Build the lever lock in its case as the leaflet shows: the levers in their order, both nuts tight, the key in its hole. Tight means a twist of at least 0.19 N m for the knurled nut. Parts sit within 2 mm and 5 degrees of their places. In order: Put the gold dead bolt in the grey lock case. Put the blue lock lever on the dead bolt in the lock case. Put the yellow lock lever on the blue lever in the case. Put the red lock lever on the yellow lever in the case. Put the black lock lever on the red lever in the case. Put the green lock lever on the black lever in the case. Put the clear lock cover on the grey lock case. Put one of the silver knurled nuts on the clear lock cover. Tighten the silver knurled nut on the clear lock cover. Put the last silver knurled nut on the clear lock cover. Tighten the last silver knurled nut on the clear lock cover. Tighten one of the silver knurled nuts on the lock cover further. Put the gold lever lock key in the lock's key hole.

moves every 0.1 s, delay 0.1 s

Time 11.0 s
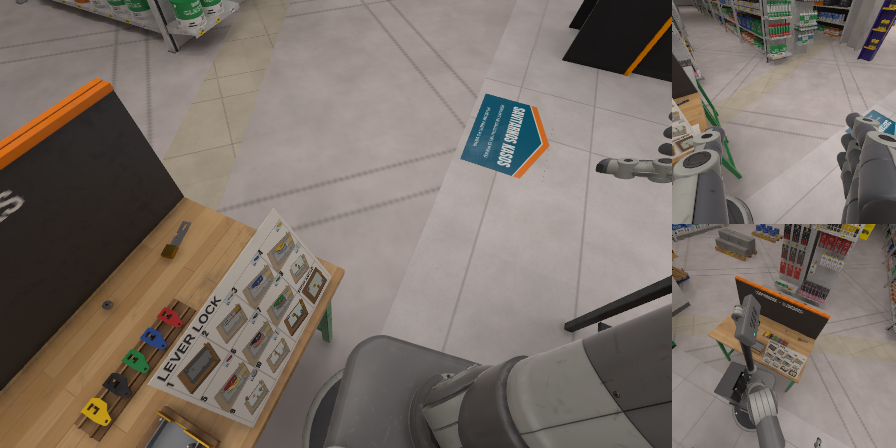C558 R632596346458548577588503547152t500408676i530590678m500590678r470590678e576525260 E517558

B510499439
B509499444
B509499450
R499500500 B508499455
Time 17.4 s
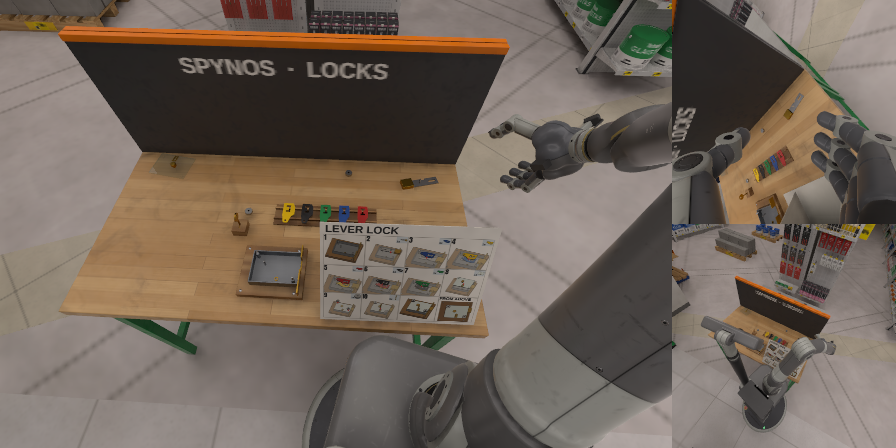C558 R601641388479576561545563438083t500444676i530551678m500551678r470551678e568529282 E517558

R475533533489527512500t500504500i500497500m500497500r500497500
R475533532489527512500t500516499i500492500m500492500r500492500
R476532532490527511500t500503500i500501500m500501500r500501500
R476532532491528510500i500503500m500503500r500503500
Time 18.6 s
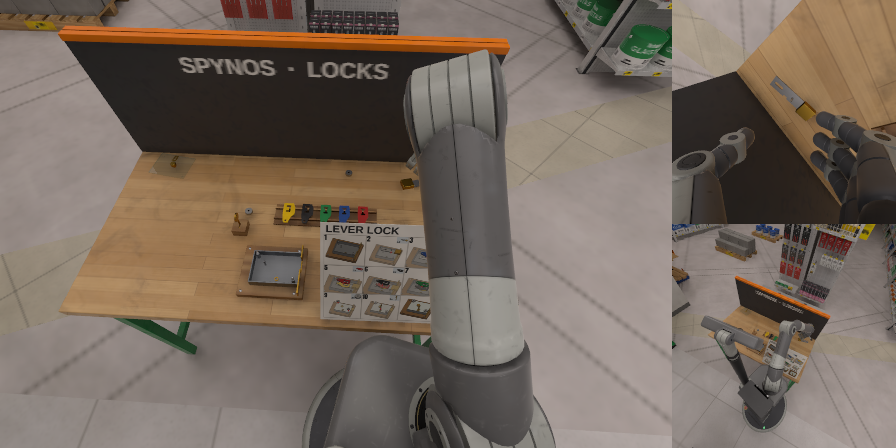C558 R573681425502592538431529434079t500448676i530550678m500550678r470550678e533562326 E517558

R495516508495513504500e473533515
R495515507495511503500e462542515
R495510505496508502500e465540511
R498506503497507501500e472537508
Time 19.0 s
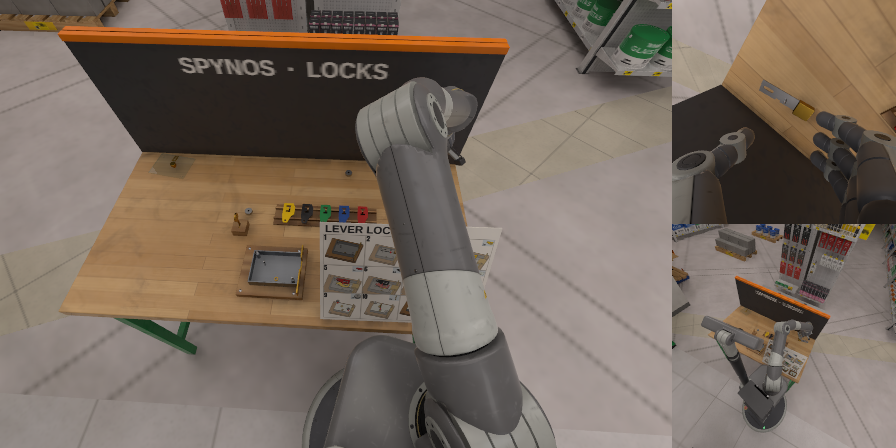C558 R571687427503595531419521445079t500448676i530550678m500550678r470550678e520577332 E517558

R501506502497506501500e475539507
R499507503497505501500e478543507
R499508503497506502500e481548506
R499507502497506502500e484553505
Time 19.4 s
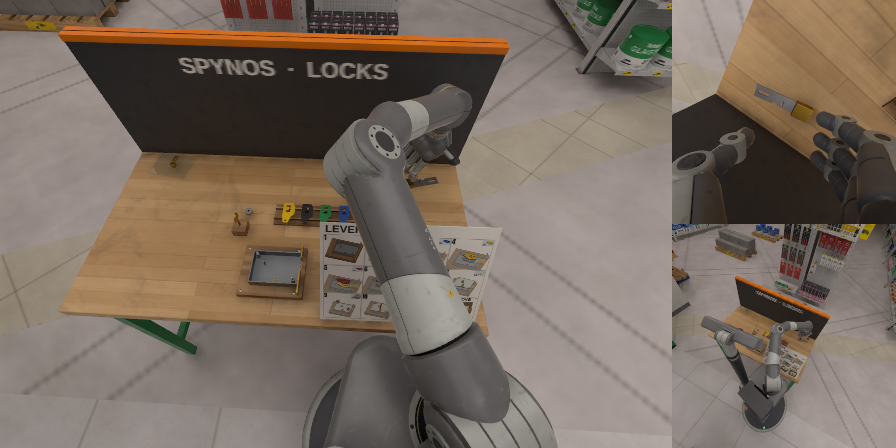C558 R571690428504597526414516452079t500448676i530550678m500550678r470550678e510596335 E517558

R501506502497506501500e490557505
R499507503497506501500e495562504
R502506503497506502500
R503505502497505502500e514565501
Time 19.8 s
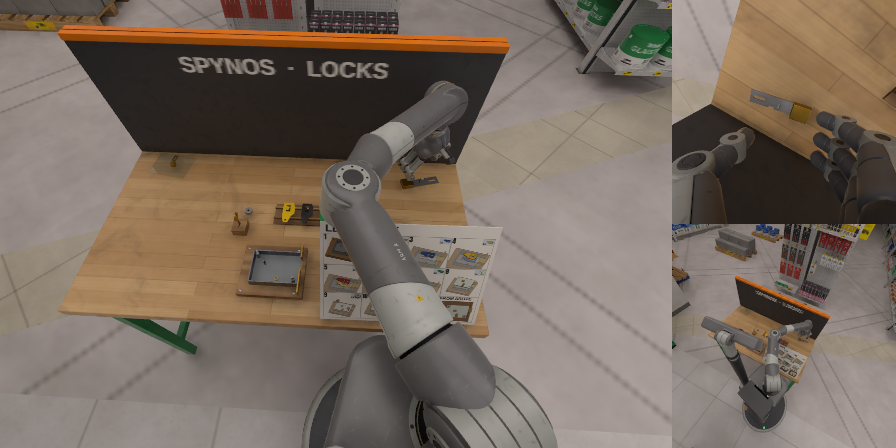C558 R570692429504598520409512460079t500448676i530550678m500550678r470550678e508620337 E517558

R501506500497504502500e519569498
R496508500e520558497
R498506500499501501500e519538498
R501503499499501501500e514521499
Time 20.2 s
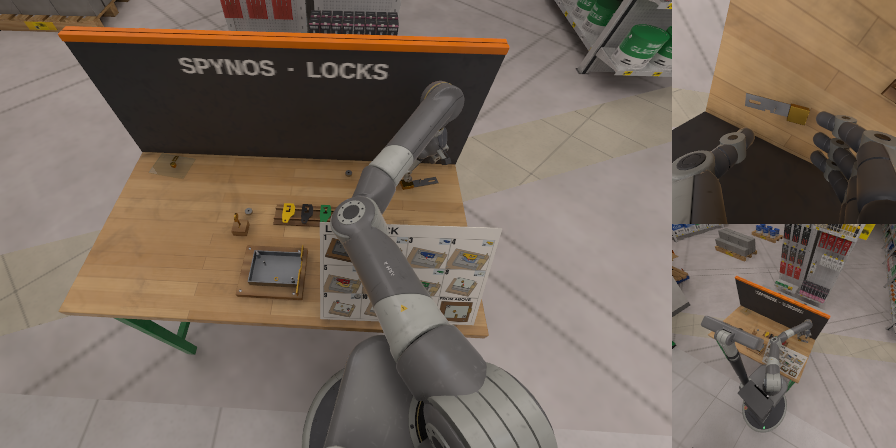C558 R570694430504599517408510463080t500448676i530550678m500550678r470550678e515644336 E517558

Re507509500
hold
R503501500
hold
hold
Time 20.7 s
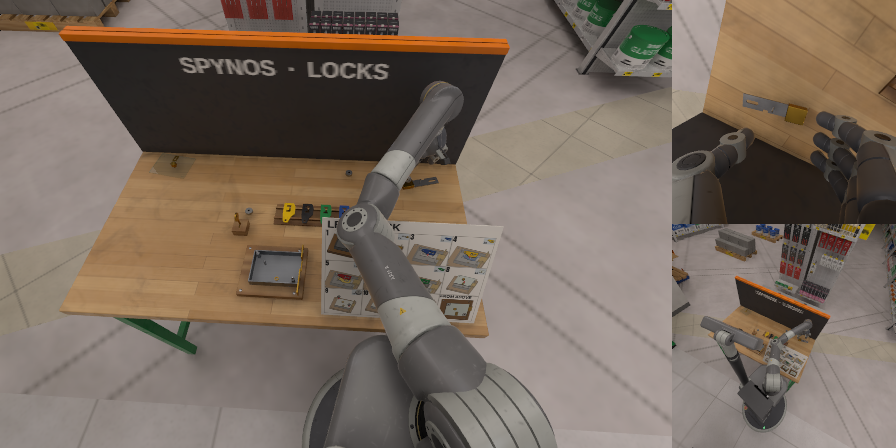C558 R569694430503599516407509463080t500448676i530550678m500550678r470550678e517646336 E517558

R504499500500495499500
R504496500500487498500
R503491500499475496500e500493502
R502487500499464494500e500491503
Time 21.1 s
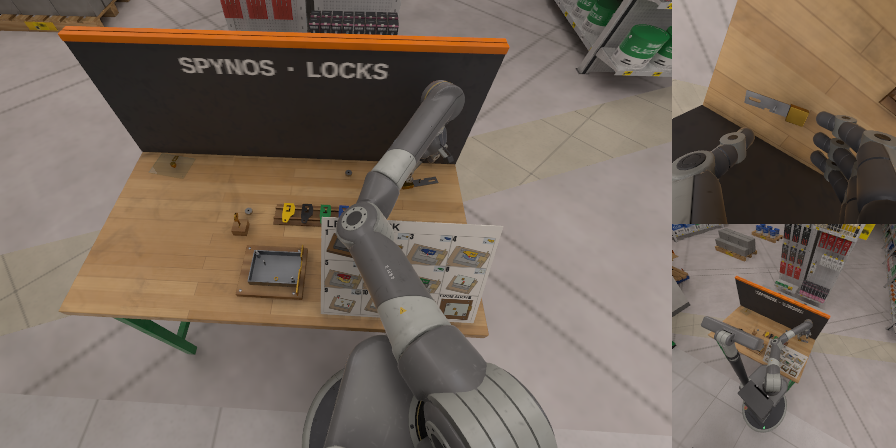C558 R569693430503599516418512445080t500448676i530550678m500550678r470550678e516645336 E517558

R502485500499458493500e499489503
R502484500499455493500e497485503
R502483500498454492500e497483503
R502484500498454492500e498484503
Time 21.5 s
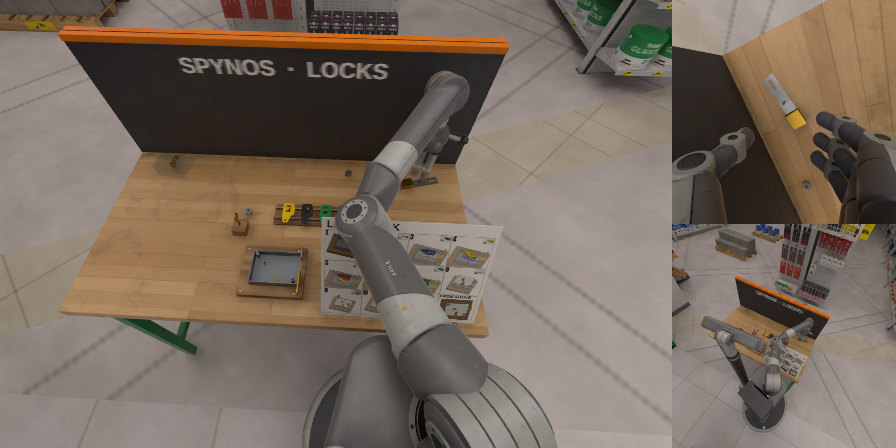C558 R570686430503599516472516405080t500448676i530550678m500550678r470550678e515639337 E517558

R501486500499456493500e498485503
R501486500499460494500e498486502
R501490500499471495500e499491501
R501494500499483497500
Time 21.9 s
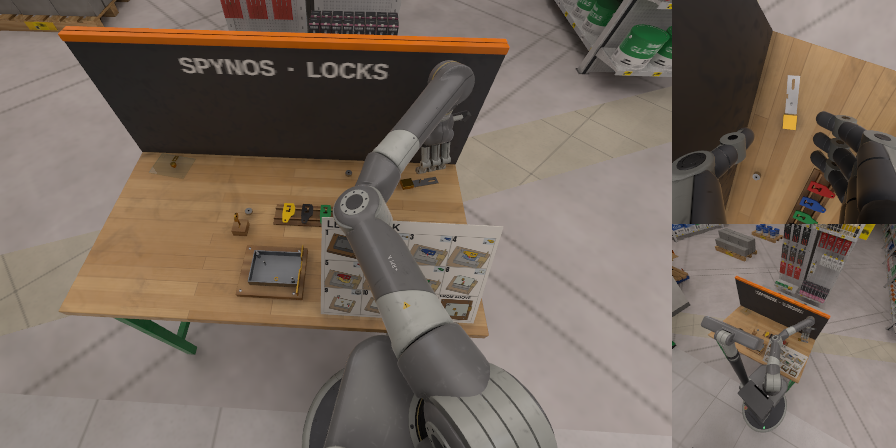C558 R570680430503599516530515406080t500448676i530550678m500550678r470550678e515633338 E517558

R501497500500492498500
hold
R500500500500500500500
hold
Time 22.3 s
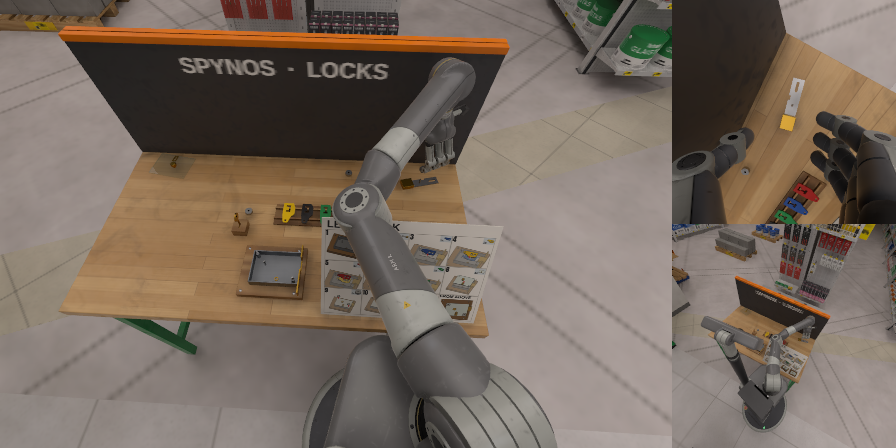C558 R571680430503599516537514408080t500448676i530550678m500550678r470550678e515632339 E517558

hold
hold
Re495487500
Re491474500
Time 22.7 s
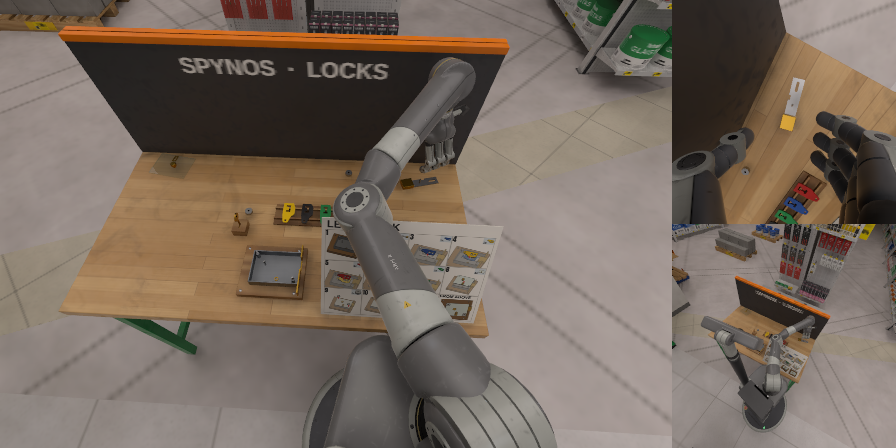C558 R571680430503599516537514408080t500448676i530550678m500550678r470550678e514630338 E517558

Re492472500
Re493471499
Re495471500
hold
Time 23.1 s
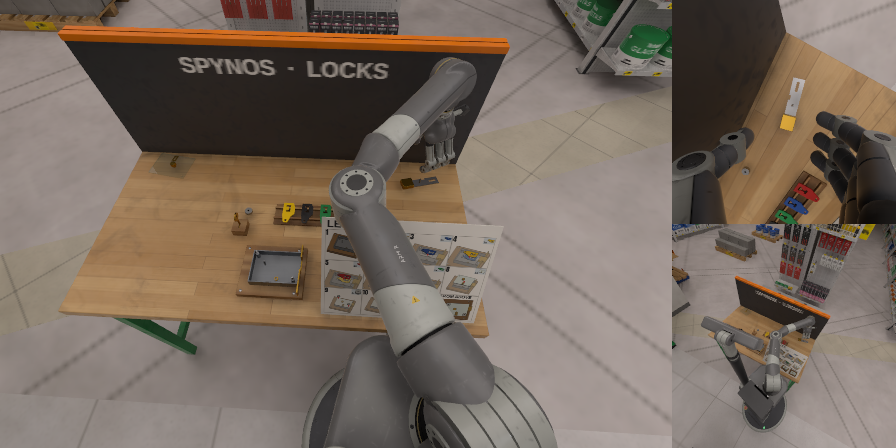C558 R571680430503599516537514408080t500448676i530550678m500550678r470550678e511617338 E517558

hold
hold
hold
Re506445497
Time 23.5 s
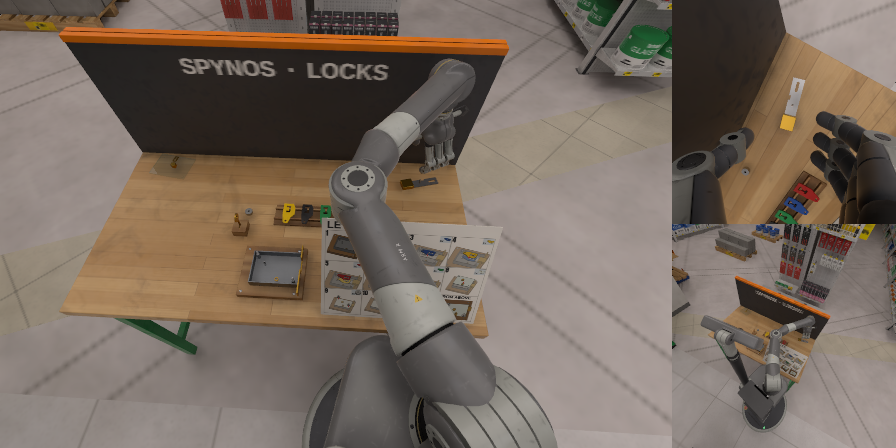C558 R571680430503599516537514408080t500448676i530550678m500550678r470550678e511617338 E517558

R500500499e512423496
Re514435495
Re514456495
Re513472497
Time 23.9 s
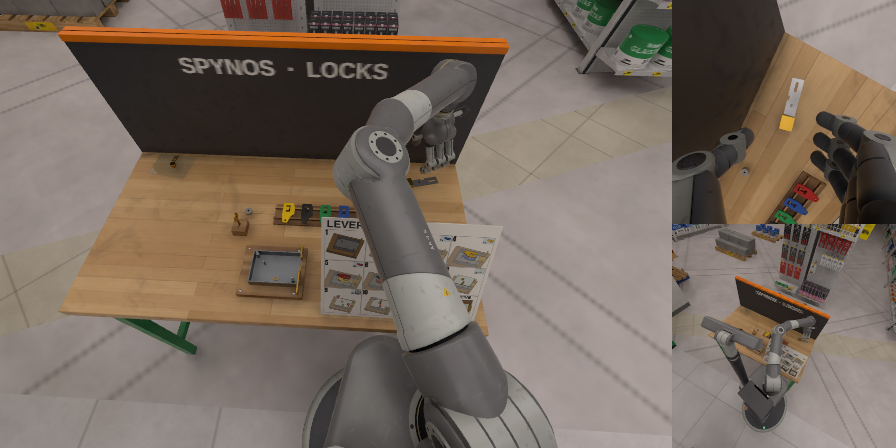C558 R571680430503599517537514408080t500448676i530550678m500550678r470550678e516592337 E517558

Re514478498
Re515479498
Re516480498
Re517481497
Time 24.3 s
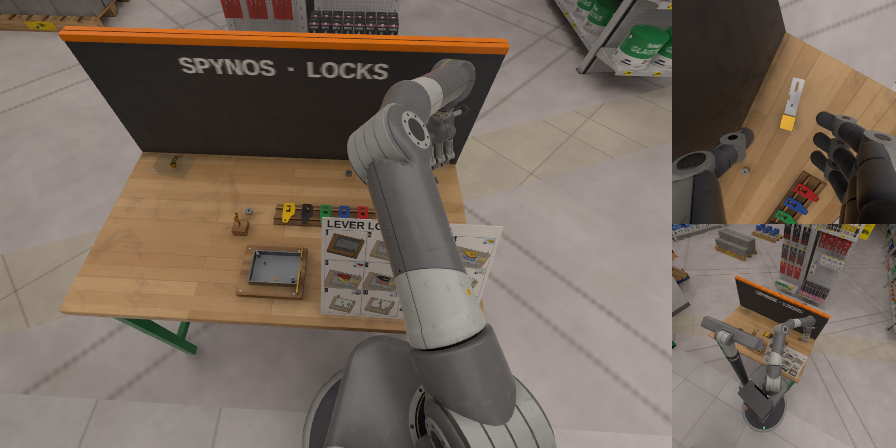C558 R571680430503599516537514408080t500448676i530550678m500550678r470550678e523583336 E517558

Re518482497
Re519484498
Re519486498
Re519487497
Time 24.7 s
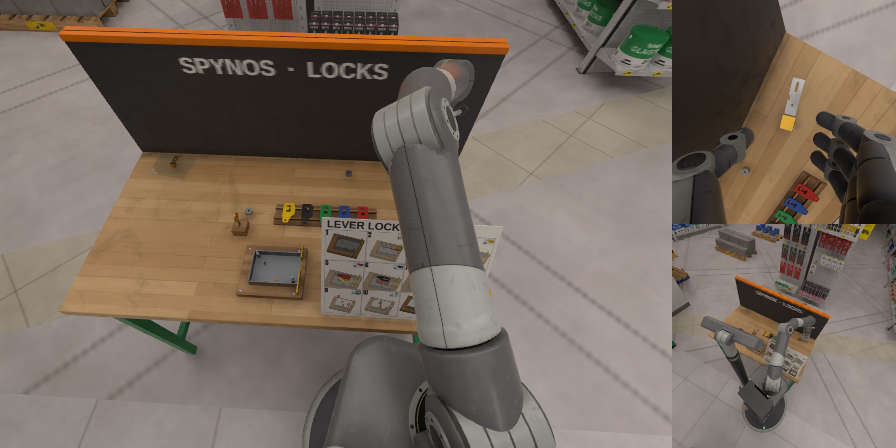C558 R571680430503599516537514408080t500448676i530550678m500550678r470550678e531576334 E517558

Re519488497
Re520490498
Re520491498
Re520492498
